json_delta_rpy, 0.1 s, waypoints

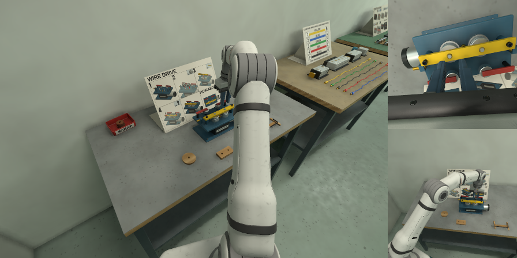R 693 -199 178, 0 0 -100, -23 97 0, 20. Base. Camera 4 130 696, 70 -18 -69, -24 -97 0

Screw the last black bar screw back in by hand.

{"arm": {"position": {"x": 13.3, "y": -29.1, "z": 5.0}, "rotation": {"roll": 0.2, "pitch": 0.0, "yaw": 51.4}}}
